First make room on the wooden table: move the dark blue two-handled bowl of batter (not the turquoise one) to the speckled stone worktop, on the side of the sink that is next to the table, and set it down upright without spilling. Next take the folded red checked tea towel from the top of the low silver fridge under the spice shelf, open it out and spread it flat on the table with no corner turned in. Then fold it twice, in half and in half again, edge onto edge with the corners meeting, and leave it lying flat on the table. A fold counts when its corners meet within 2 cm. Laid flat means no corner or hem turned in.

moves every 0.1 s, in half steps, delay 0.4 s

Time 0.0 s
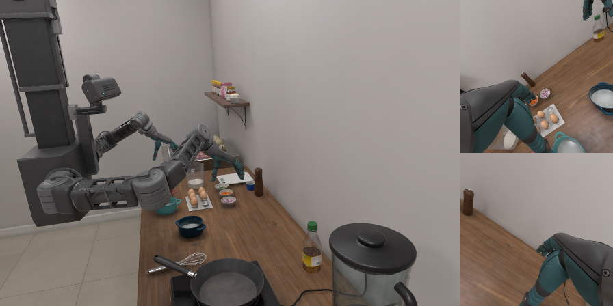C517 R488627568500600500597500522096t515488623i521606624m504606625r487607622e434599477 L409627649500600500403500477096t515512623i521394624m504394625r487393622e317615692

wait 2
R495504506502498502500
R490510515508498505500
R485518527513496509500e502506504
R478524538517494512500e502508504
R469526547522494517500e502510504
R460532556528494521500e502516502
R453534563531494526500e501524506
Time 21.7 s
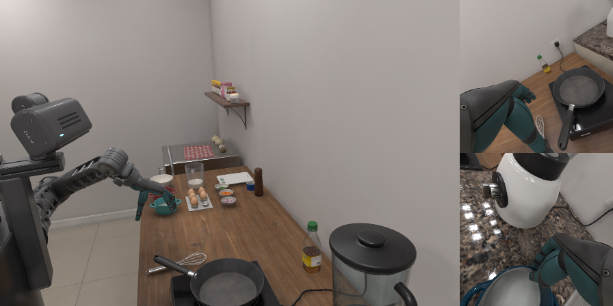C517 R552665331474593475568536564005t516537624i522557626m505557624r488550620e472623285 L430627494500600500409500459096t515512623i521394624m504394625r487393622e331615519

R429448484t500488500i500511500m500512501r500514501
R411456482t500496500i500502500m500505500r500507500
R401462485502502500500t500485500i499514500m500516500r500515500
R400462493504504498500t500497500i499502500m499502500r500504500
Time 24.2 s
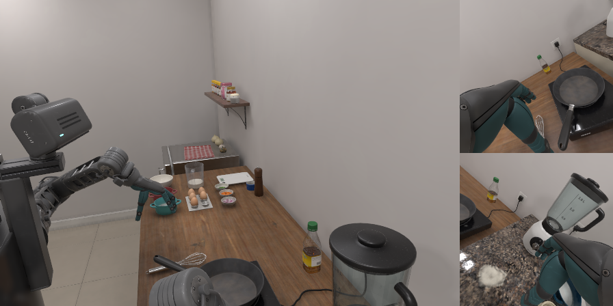C517 R498635362500600500592500539080t515499625i521593626m504594626r487595622e455612268 L430627495500600500408500460096t515512623i521394624m504394625r487393622e331615522

B509563481
B508568480
B508570479
B507570479
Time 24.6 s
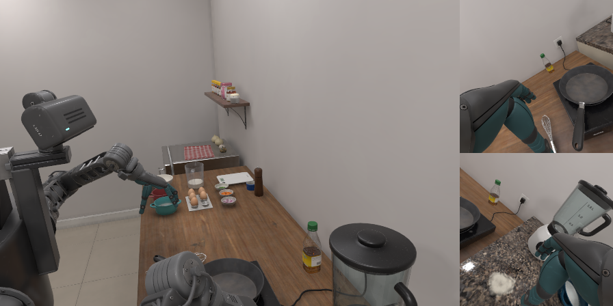C517 R493635375500600500593500536080t515499625i521593626m504594626r487595622e446612284 L429627510500600500407500463096t515512623i521394624m504394625r487393622e332615543

B506569479
B505566480
B503561482
B502555484
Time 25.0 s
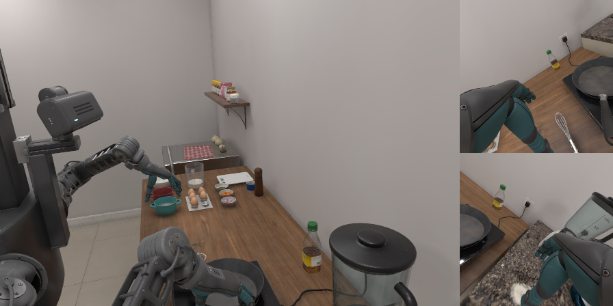C517 R486635393500600500595500531080t515499625i521593626m504594626r487595622e435612301 L429627531500600500405500468096t515512623i521394624m504394625r487393622e333615565

B501547486
B501537489
B500526492
B500515495
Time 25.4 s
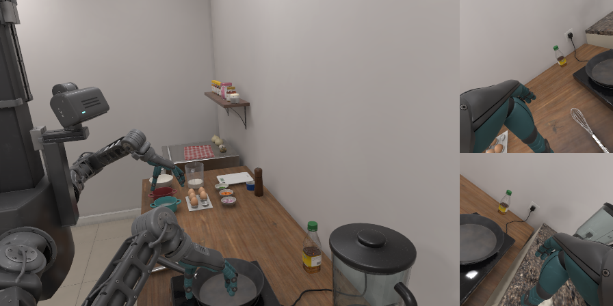C517 R477635413500600500597500525080t515499625i521593626m504594626r487595622e422612324 L429626554500600500404500474096t515512623i521394624m504394625r487393622e335615593

hold
hold
hold
hold
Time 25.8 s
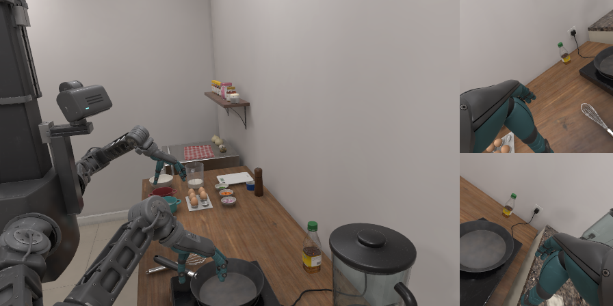C517 R472635425500600500598500522080t515499625i521593626m504594626r487595622e413612338 L429626568500600500403500477096t515512623i521394624m504394625r487393622e336615611

hold
hold
hold
hold
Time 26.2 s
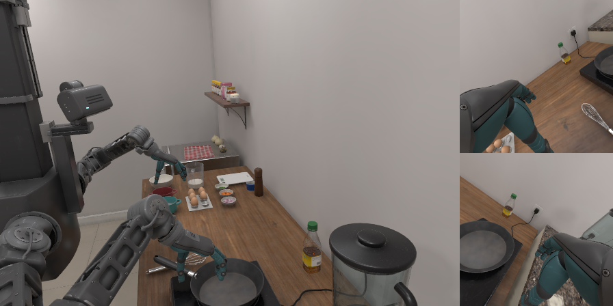C517 R472635424500600500598500522080t515499625i521593626m504594626r487595622e413612338 L429627568500600500403500477096t515512623i521394624m504394625r487393622e336615611

L500502498498500500500
L501504492494500501500
L502510482488502501500
L505514470480502502500
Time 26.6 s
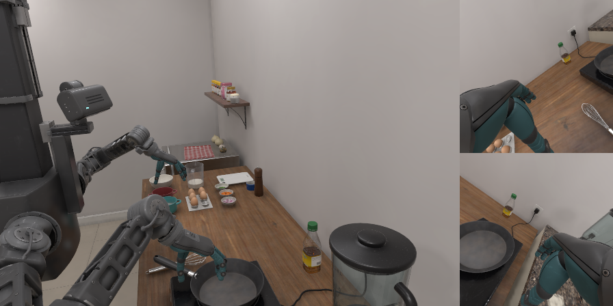C517 R472635425500600500598500522080t515499625i521593626m504594626r487595622e413612338 L429627568500600500403500477096t515512623i521394624m504394625r487393622e336615611

L507518458472502503500
L506520446463502504500e502512498
L505520436453502507500e500520498
L504520426445502510500e502524496
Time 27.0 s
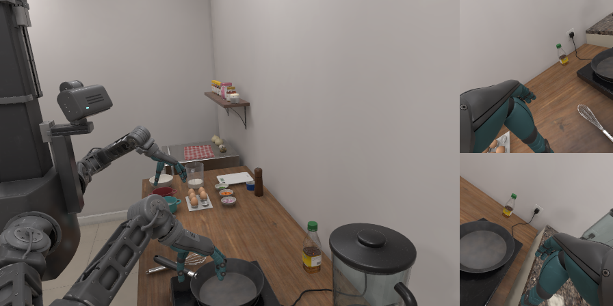C517 R472635425500600500598500522080t515499625i521593626m504594626r487595622e413612338 L429629564499600492402497478096t515512623i521394624m504394625r487393622e337617610

L505512418436498511500e505530494
L504504410428496514500e505536492
L504494408421492520500e505538492
L506480410415490525500e503540492
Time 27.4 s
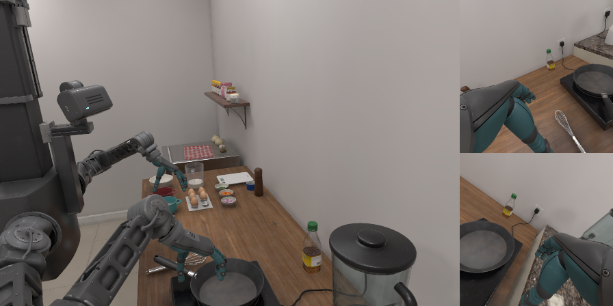C517 R472635425500600500598500522080t515499625i521593626m504594626r487595622e413613338 L430632552495594467402489481096t515512623i521394624m504394625r487393622e337619610

L509468416408486530500e505544489
L516458427401482538500e504546486
L526450445396478547500e504548484
L538448464391476555500e502548482
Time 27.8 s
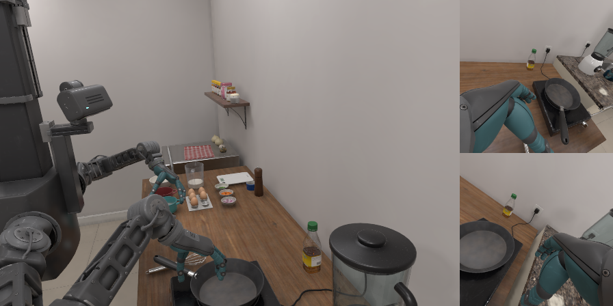C517 R472635425500600500598500522080t515499625i521593626m504594626r487595622e413612338 L431630530488558419406467490096t515512623i521394624m504394625r487393622e339627609

L552454486391472563500e502548480
L565470509390470572500e503550476
L577492531389470578500e503550474
L583510547391470579500e503542476
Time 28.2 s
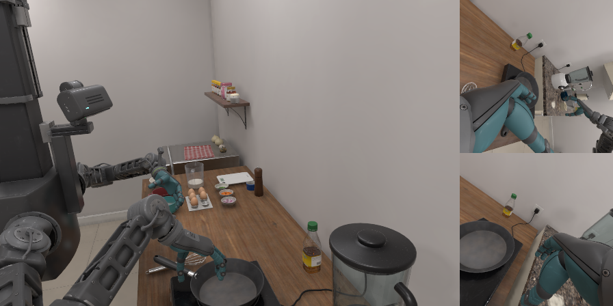C517 R472635425500600500598500522080t515499625i521593626m504594626r487595622e413612338 L437617517495485401421440513096t515512623i521394624m504394625r487393622e340637605

L583510565402470572500e504528484
L575498583415468561500e505514492
L566490594424468554500e506502499
L558496595428468552500
